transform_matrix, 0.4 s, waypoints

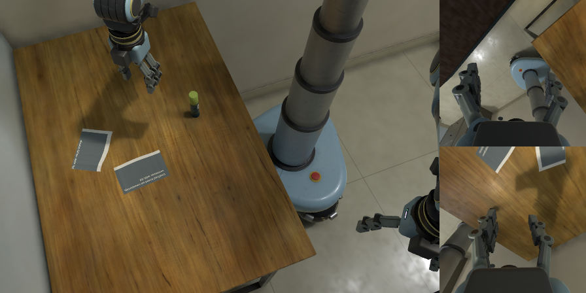R 350 -365 952, 0 0 -100, 3 -100 0, 56. L 501 241 1004, 0 0 -100, 0 -100 0, 104. Camera 768 28 1670, -42 -19 -89, -41 91 0
right matrix: 0.999 0.032 0.000 0.350 0.032 -0.999 -0.004 -0.365 0.000 0.004 -1.000 0.952; gripper: 0.056
left matrix: 1.000 0.000 -0.001 0.501 0.000 -1.000 0.000 0.241 -0.001 0.000 -1.000 1.004; gripper: 0.104

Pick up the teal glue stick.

right matrix: 1.000 0.004 -0.003 0.278 0.004 -1.000 0.006 -0.271 -0.003 -0.006 -1.000 0.884
left matrix: 1.000 0.000 0.000 0.501 0.000 -1.000 0.000 0.241 0.000 0.000 -1.000 1.004
